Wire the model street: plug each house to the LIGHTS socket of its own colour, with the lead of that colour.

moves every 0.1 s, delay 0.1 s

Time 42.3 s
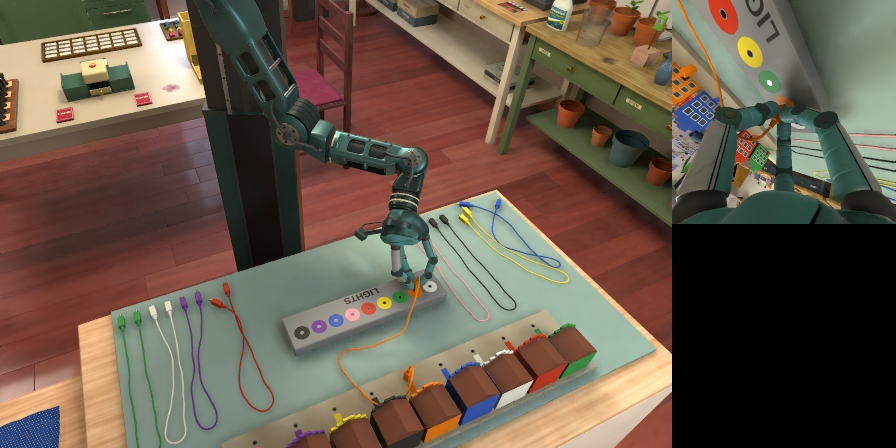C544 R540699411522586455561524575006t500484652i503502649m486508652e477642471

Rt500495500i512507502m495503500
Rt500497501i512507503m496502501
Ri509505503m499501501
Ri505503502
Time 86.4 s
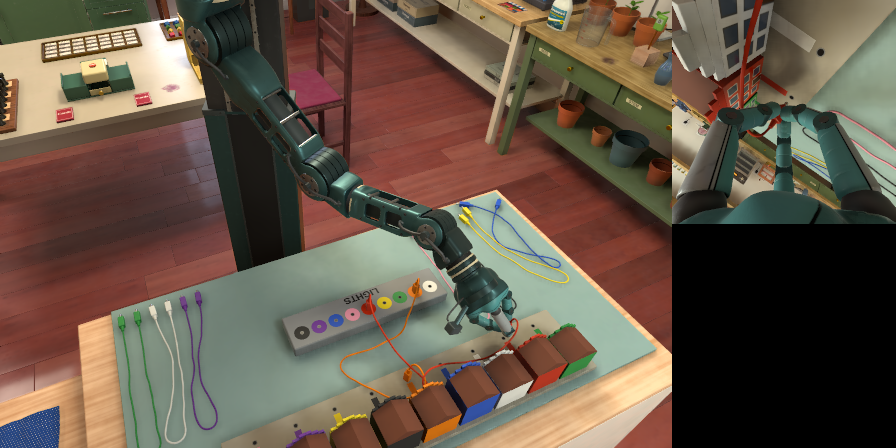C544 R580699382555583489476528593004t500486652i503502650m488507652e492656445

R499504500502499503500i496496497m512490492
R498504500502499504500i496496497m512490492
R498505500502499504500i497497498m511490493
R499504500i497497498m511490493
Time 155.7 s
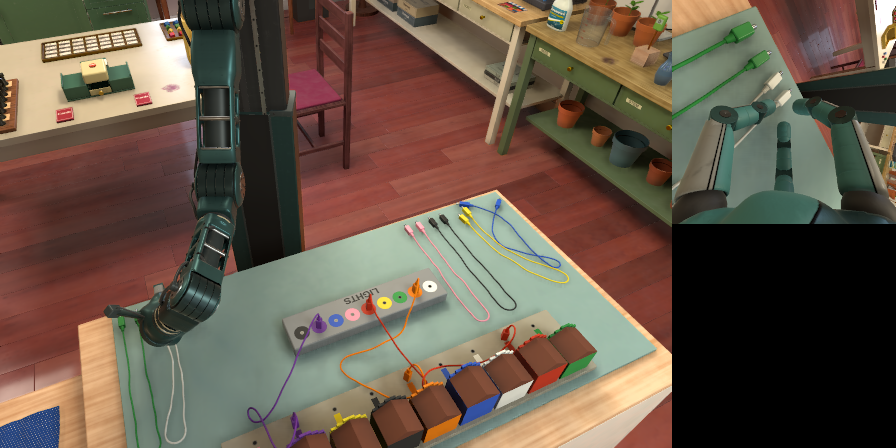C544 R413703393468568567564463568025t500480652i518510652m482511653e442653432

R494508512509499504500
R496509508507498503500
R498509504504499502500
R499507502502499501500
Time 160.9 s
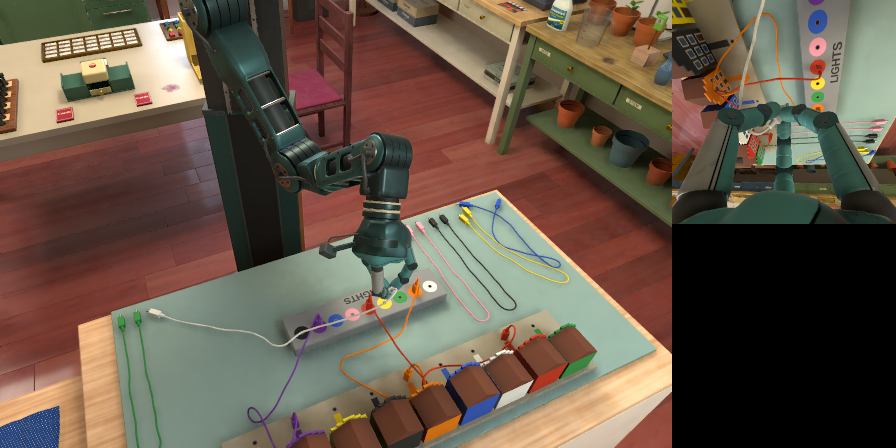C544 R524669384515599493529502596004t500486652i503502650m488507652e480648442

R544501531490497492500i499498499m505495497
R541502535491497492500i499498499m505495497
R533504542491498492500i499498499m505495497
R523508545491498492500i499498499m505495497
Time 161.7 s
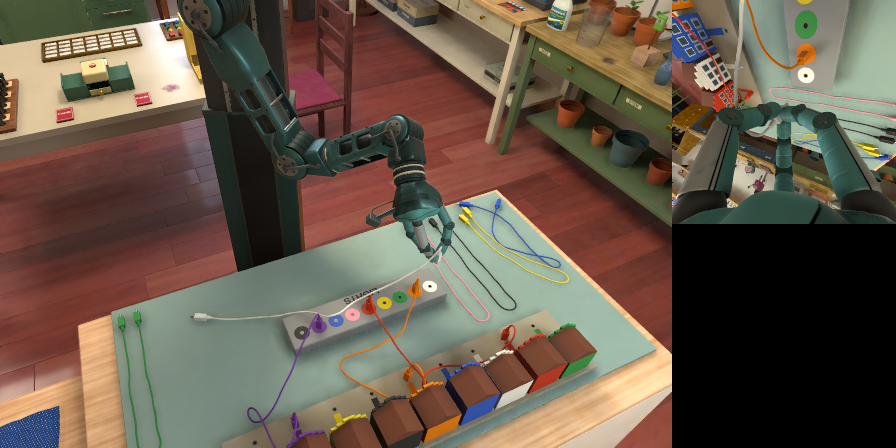C544 R548681413538587469524523594004t500487652i503502650m487507652e476661468

R498534502495499496500i499498499m505494497
R499524501i500498499m505494497
R500515500499500499500i500499499m506494496
R500509500i500499499m506494496
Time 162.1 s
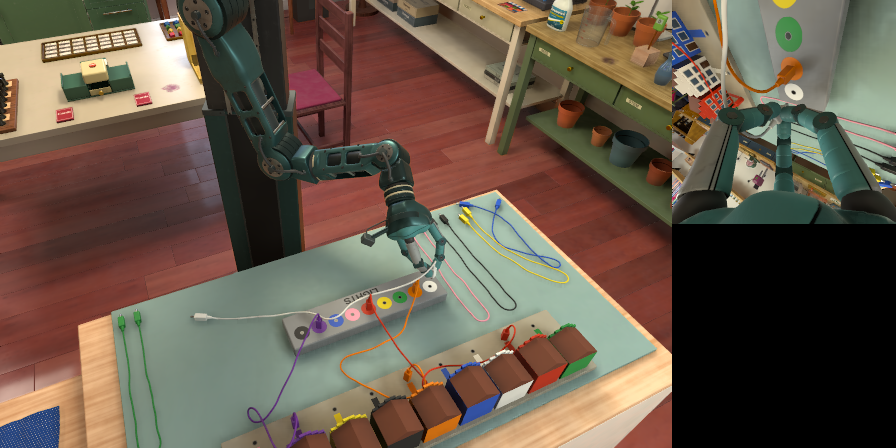C544 R548693414543583464524527593004t500487652i503502650m487507652e467665473

Ri499498499m506494496
R500501500i499498500m505494497
Ri499498500m505494497
Ri499498499m505494497
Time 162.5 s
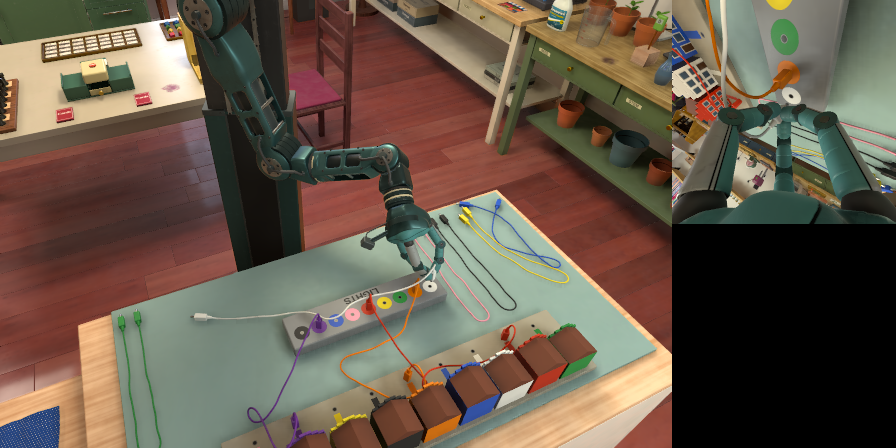C544 R548695414543583464524528593004t500487652i503502650m487507652e467665473

Rt500507497i498497498m507493496
R499502500501500501500t500509496i495496496m510492494
R499505500502500503500i495496497m510491494
R499506499502500504500i495496497m510491494
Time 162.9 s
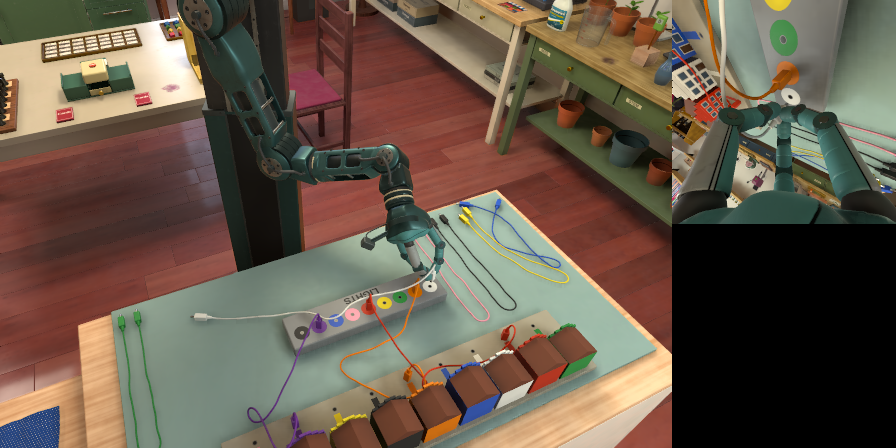C544 R547696414542584465524527593003t500487652i502501650m488507652e467665473

R499505499502500503500i496496497m510491494
R499506500i496496497m510491494
R500506501i496496497m510491494
Ri493496495
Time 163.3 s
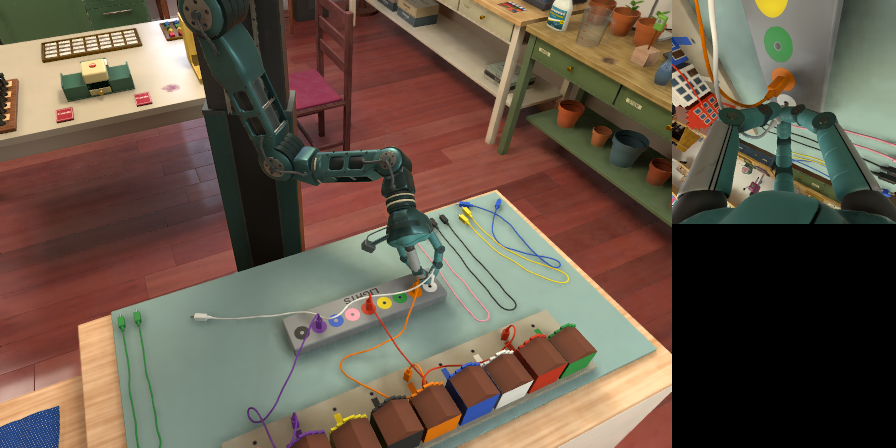C544 R547698413539586467523526594003t500487652i502501650m488507652e468665473

R501503502
R499503499i493496495
R498502497t500510495i492496495m513493493
R500502498t500511495i491495494m514492492
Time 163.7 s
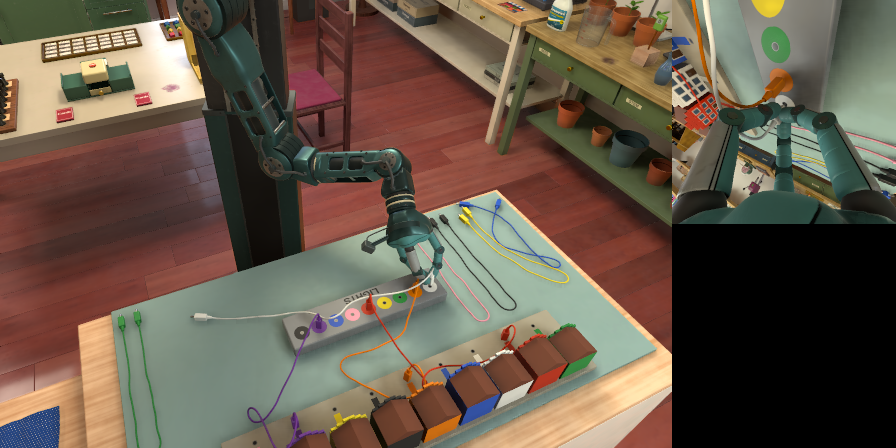C544 R547699414539586466523526594003t500487652i502501649m488507652e468665473

R502503501t500512494i489494493m516491491
R501503500t500513494i488493492m517490490
R500504498
R500505498
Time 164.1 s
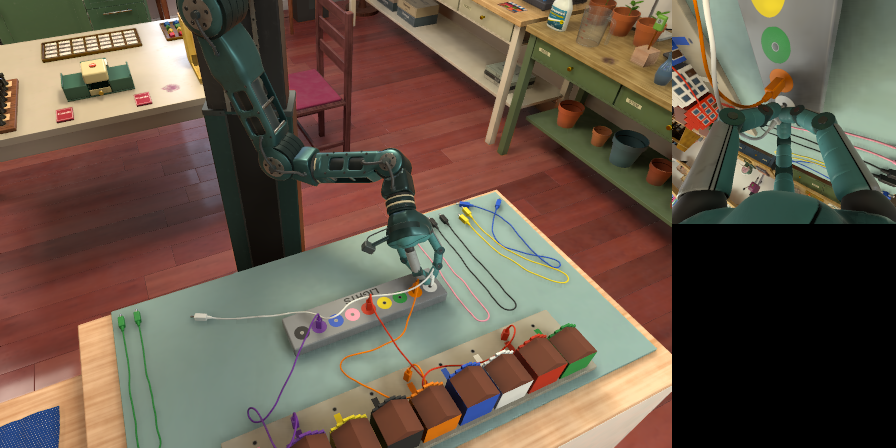C544 R547699413539586466523526594002t500487652i501501649m488507652e468665473

R501506499
hold
hold
hold
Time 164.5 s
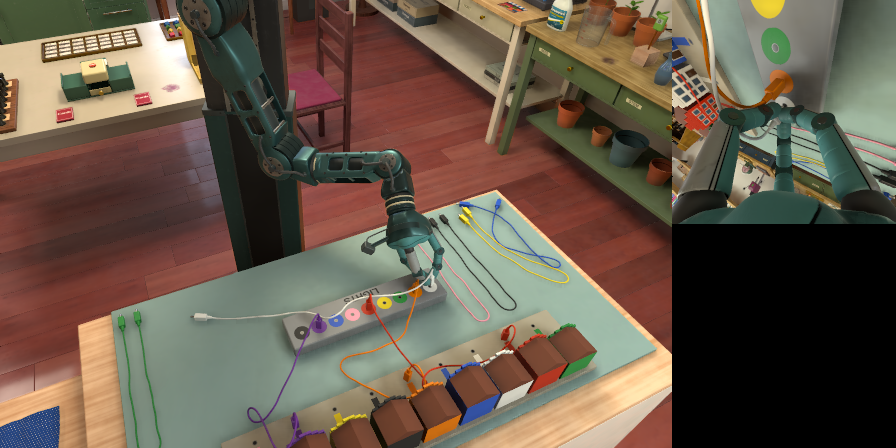C544 R547699413540585466523526594002t500487652i501501649m488507652e468665473

R501507499500500500500t500516491i485491488m521488487
R501509499499500500500t500517491m522488486
R500511500499500499500
R501512499500500498500t500517491i484491488
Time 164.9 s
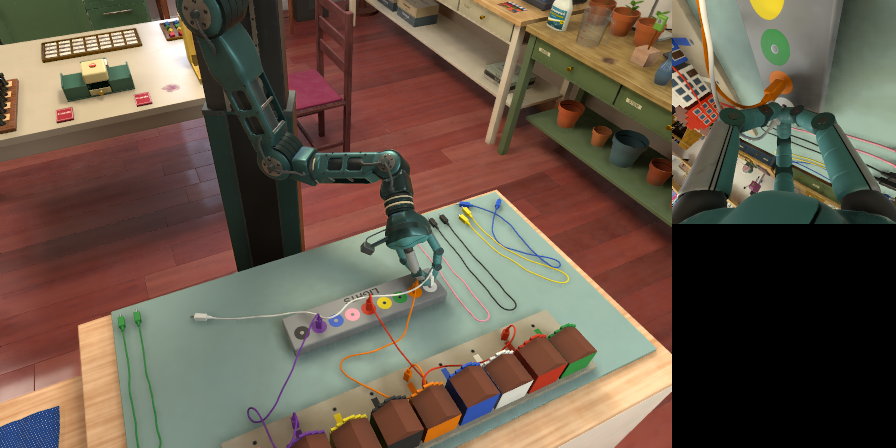C544 R547700414540585465523528593001t500487652i501500649m488507651e467665473

R501511497503500499500
R502510496507500501500
R503510496505500504500
R504510497501500507500
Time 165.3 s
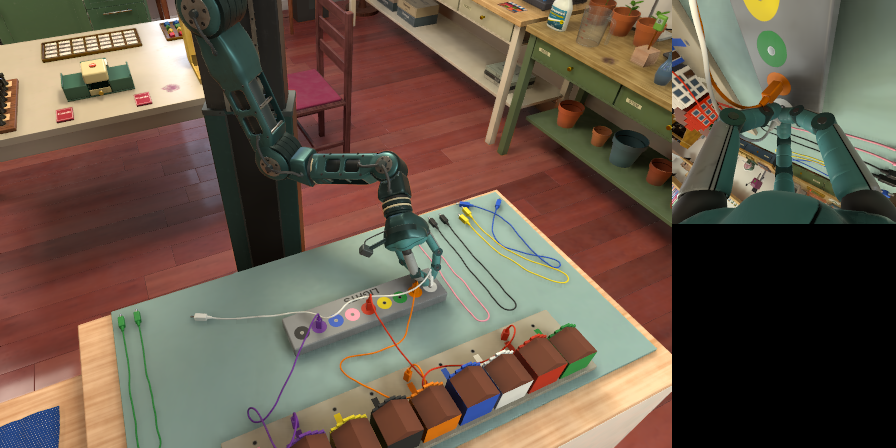C544 R547700413542585468524524594001t500488652i501500649m488507651e467665473

R504511499497500506500
R503511500496500504500
R502511499499500500500
R501511497503500498500
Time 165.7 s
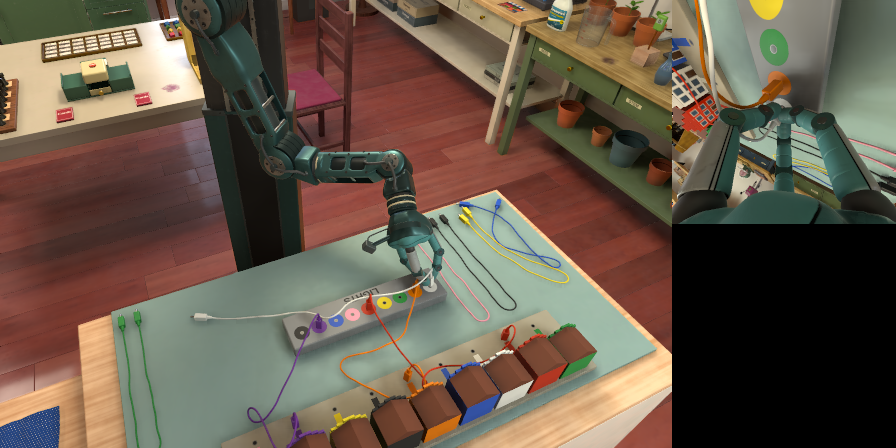C544 R547700414537585463523530593001t500488652i500500649m488507651e469665473

hold
hold
R502510497502500501500
hold
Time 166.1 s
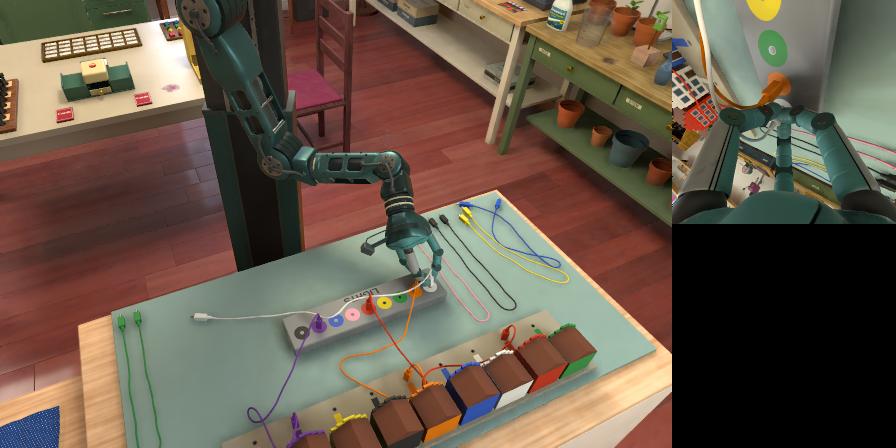C544 R547700414539585465523527593001t500488652i500500649m488507651e468665473

hold
R502511498500500499500t500518490i483490487m523487485
R501511499499500498500i483490486m524486484
R501511497502500499500t500519489
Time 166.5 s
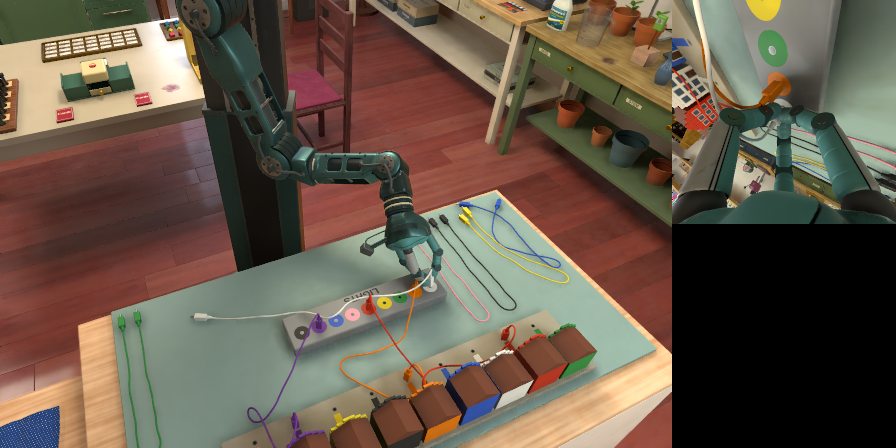C544 R547700414541584465524527593001t500488652i500500649m488507651e467665473

R502510496506500500500
R503511496506500504500
R504511497502500507500
R504512498497500506500
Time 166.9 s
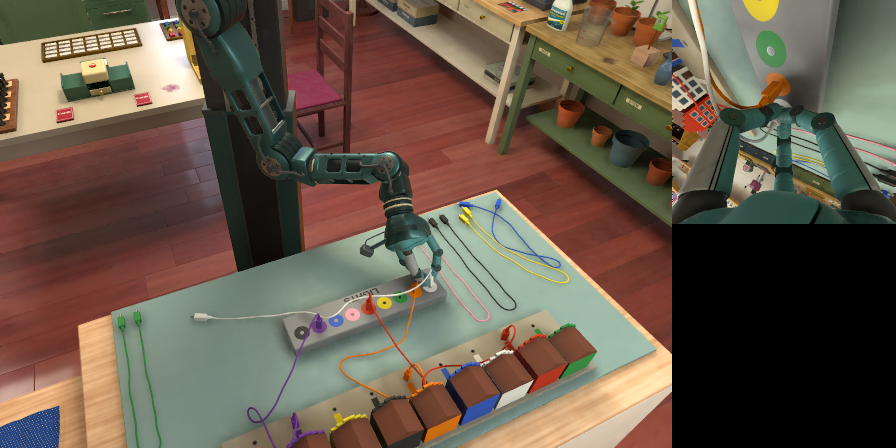C544 R547700414540586468523524594001t500488651i500500649m488507651e468665472

R503512499495500504500
R502513498499500501500
R501512497503500498500
R501512496504500498500
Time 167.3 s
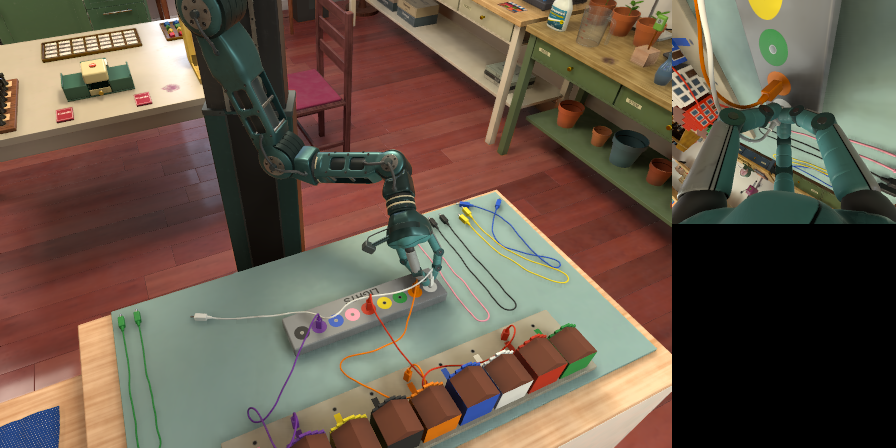C544 R547700414538585464523529593001t500488651i500500648m488507651e469665473

hold
R502512497
hold
Rt500519489i482489485m525486483
R502513498500500500500t500520488i481489483m526485481
R501513498499500498500
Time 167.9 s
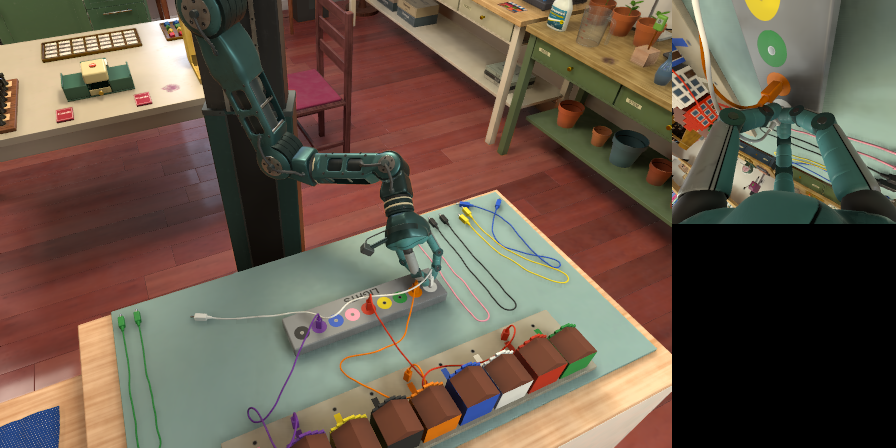C544 R547701414540585465523527593001t500488651i500500648m488507651e468665473

R501513497503500499500
R501512496507500501500
R503512496506500504500
R503512497502500507500
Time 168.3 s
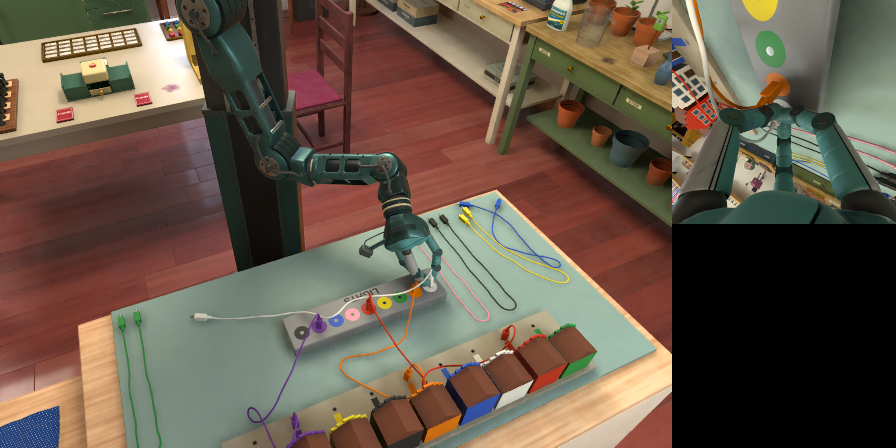C544 R547701414542584467524525594001t500488651i500500648m488507651e467665473

R503513498498500506500
R503512500495500504500
R501512499498500500500
R501512498503500498500
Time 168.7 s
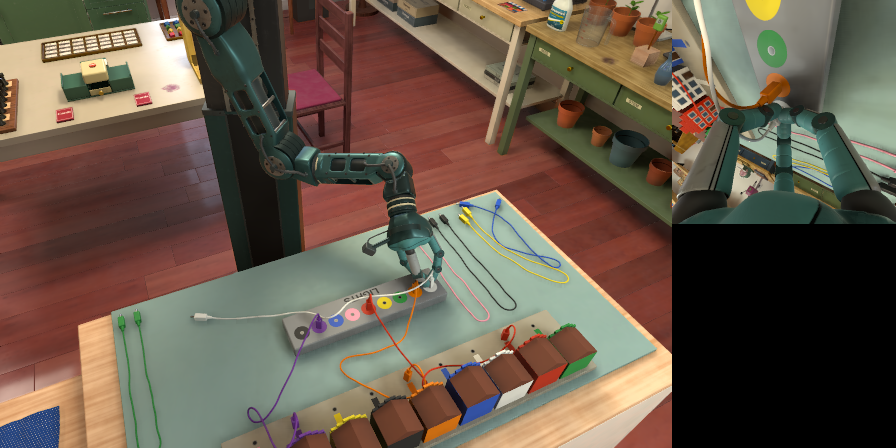C544 R547701414537586465523528593001t500488651i500500648m488507651e469665473

hold
R501512498503500500500
hold
hold
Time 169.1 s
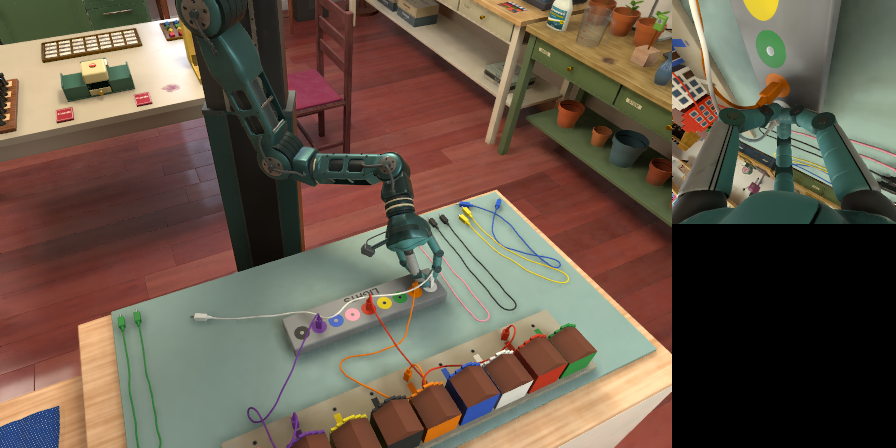C544 R547701414540585465524527593001t500488651i500500648m488507651e468665473

hold
R501504498
R501498498
R501498498501500501500
hold
